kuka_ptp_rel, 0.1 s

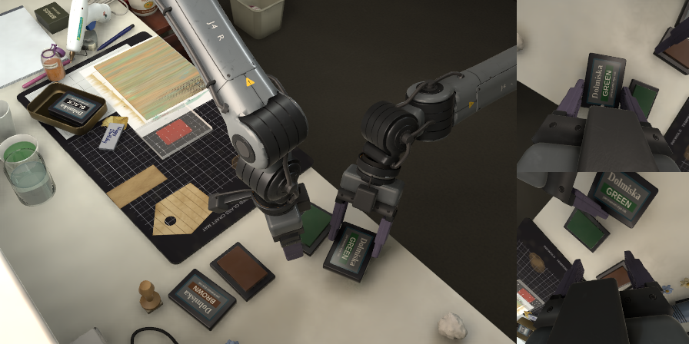R joints 79 22 -115 74 -62 12 29, 478 -146 85, -21 10 -97, 89 42 -14, 77. L joints 13 10 -54 91 2 -70 37, 454 -28 49, 44 -12 -89, -28 -96 0, 67. Torso joints 649. Base. Camera 1021 -78 884, -63 -13 -76, -18 98 -2

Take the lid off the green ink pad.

R: PTP_REL {A1 -0.39, A2 1.57, A3 1.27, A4 2.15, A5 0.01, A6 -1.27, A7 7.86}
R: GRIP(45.7)
L: PTP_REL {A1 0.14, A2 -0.29, A3 0.98, A4 -1.80, A5 -0.60, A6 1.41, A7 -0.20}
L: GRIP(55.0)
SET_torso({t1 -1.4})
